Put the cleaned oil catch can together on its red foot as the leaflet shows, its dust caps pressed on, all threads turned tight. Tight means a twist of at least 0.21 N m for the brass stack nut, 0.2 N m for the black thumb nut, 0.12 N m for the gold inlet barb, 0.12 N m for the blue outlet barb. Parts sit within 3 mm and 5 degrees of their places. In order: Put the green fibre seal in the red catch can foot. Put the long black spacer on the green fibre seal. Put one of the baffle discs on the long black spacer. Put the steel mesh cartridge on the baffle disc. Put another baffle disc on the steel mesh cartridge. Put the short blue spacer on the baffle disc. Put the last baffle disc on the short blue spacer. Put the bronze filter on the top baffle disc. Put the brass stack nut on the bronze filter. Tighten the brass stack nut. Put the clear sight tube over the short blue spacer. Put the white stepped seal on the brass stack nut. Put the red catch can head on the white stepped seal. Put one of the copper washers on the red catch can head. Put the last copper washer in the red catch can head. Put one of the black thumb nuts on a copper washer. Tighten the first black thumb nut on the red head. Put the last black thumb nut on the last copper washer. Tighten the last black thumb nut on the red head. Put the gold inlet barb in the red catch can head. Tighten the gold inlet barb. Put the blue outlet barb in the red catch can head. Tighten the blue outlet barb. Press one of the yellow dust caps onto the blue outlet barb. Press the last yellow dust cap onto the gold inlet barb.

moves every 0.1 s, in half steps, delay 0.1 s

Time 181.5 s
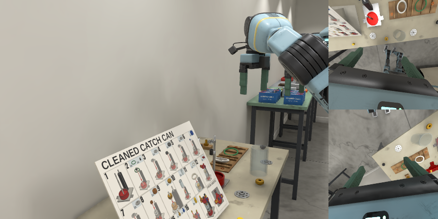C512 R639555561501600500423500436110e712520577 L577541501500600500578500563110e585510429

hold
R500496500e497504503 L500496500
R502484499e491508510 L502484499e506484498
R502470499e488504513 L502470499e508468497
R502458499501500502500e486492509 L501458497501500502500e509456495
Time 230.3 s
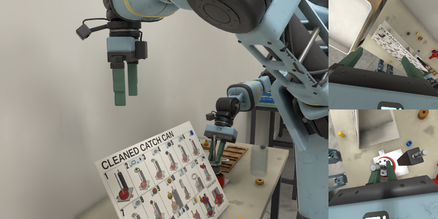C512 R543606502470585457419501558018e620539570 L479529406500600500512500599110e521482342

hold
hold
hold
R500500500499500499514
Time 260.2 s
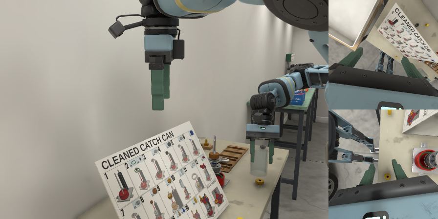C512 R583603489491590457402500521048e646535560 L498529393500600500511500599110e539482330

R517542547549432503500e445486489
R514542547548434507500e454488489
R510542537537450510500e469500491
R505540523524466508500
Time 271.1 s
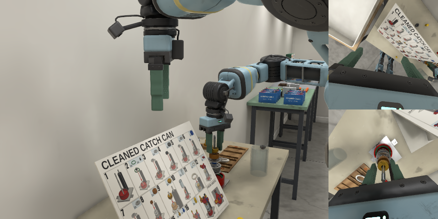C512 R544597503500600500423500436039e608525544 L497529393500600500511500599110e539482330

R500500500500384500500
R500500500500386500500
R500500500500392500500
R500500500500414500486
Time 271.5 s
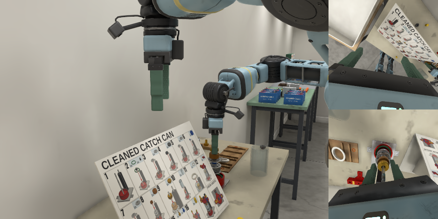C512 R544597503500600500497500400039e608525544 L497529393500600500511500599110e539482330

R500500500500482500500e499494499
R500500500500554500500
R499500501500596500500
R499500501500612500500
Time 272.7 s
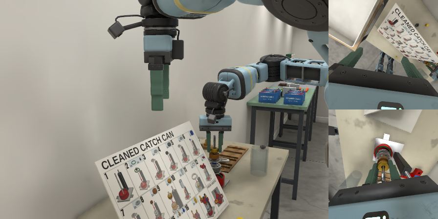C512 R544597503500600500402500518029e607524544 L497529393500600500512500599110e539482330

R501500501500616500500
R501500501500616500500
R501500501500616500500
R501500501500614500500e499490499
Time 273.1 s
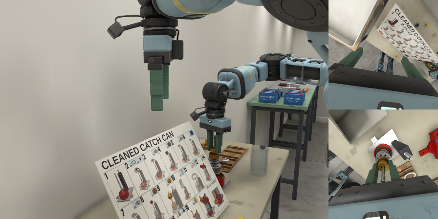C512 R544597503500600500449500586029e607523544 L497529393500600500511500599110e539482330

R500500500500616500500
R500500500500618500500
R500500500500622500500
R500500500500622500500
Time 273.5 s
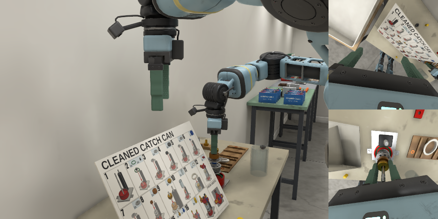C512 R544597503500600500532500595029e607522543 L497529393500600500512500599110e539482330

R501500499500622500500e500490497
R501500499500622500500
R501500499500622500500
R501500499500620500500
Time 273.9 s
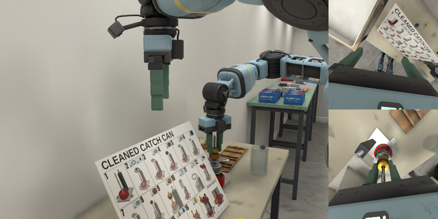C512 R544597503500600501594499534029e607520543 L497529393500600500512500599110e540482330

R500500500499616501500e499488499
R500498500499608501500
R499498499500586500500
R499498499500548500500
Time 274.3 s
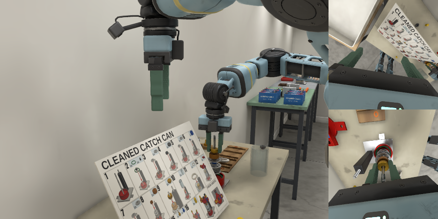C512 R544597503500600500593500463029e607519543 L497529393500600500511500599110e539482330

hold
hold
R499498499500460500510
R499498499500420500500
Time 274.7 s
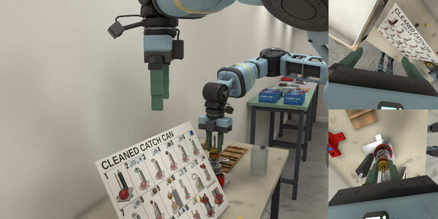C512 R544597503501600500584500446029e606518542 L497529393500600500512500599110e539482330

R500500500500394500500
R501502501500384500500
R501500501500380500500e501504501
R500500500500380500500
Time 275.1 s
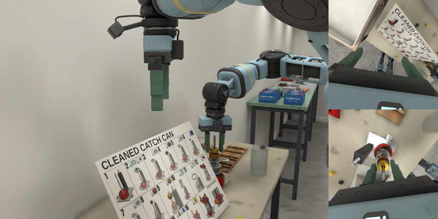C512 R544597503501600500598499522039e607520543 L497529393500600500511500599110e539482330

R500500500500378500500
R500502500500378500500
R500500500500378500500
R500500500500380500500e500500500
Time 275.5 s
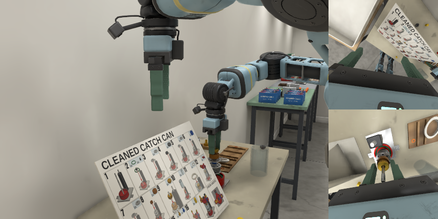C512 R544597503500600500544500590039e607522543 L497529393500600500511500599110e539482330

R500500500500382500500
R500498500500382500500
R500500500500384500500
R499500501500386500500
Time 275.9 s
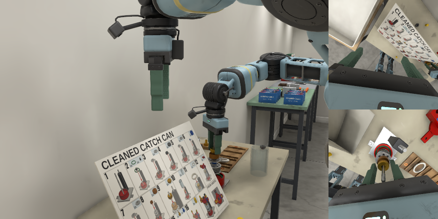C512 R544597503501600500459500591039e607522544 L497529393500600500511500599110e539482330

R500500500500386500500e500500500
R500500500500384500500
R500500500500384500500
R500500500500386500500
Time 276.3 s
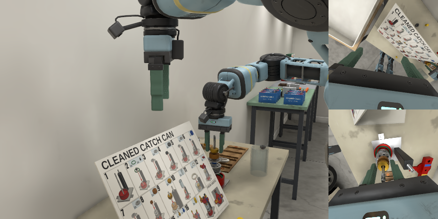C512 R544597503500600500404500530039e607523544 L497529393500600500511500599110e539482330

R500500500500386500500
R500500500500384500500e500498500
R500500500500384500500
R500500500500384500500
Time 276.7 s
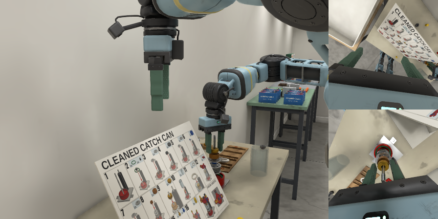C512 R544597503500600500415500448039e608524544 L497529393500600500511500599110e539482330

R500502500501384499500
R501500501501384499500
R500500500500388500500e500498500
R500500500500396500500
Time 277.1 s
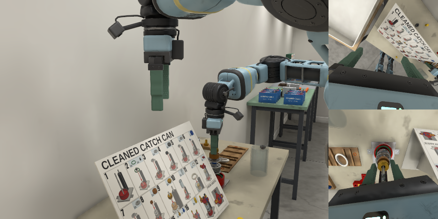C512 R544597503501600500482500402039e608525544 L497529393500600500511500599110e539482330

R500500500500430500486
R500500500500506500500
R499500501500570500500
R500500500500602500500
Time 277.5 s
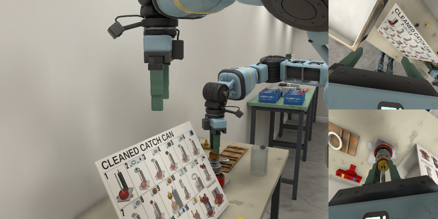C512 R544597503500600500515500401029e608525544 L497529393500600500511500599110e539482330

R500500500500614500500e499494499
R499500501500616500500
R499500501500616500500
R499500501500616500500
